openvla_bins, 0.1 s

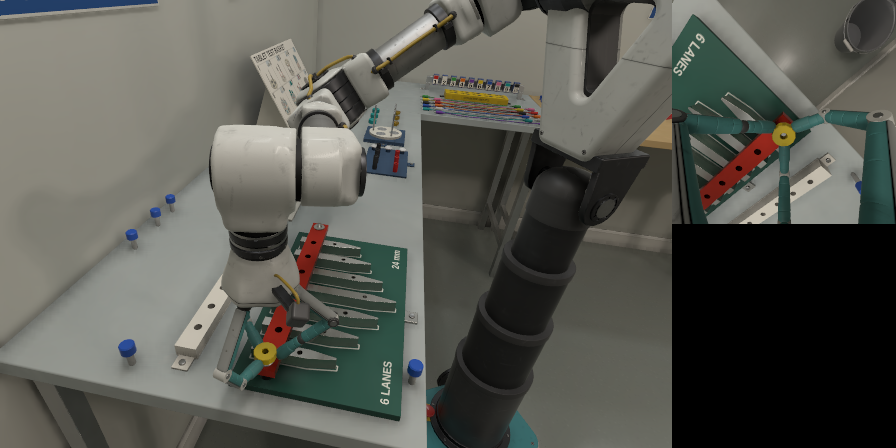R -93 193 518, -6 84 54, -99 0 -11, 23, tips 0 -18 166, 16 8 166, -15 9 166. Base. Camera 473, 7 -84 -54

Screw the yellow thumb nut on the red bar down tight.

128 128 128 125 163 151 12 128 128 128 128 128 128 128 128 128 128 128 128
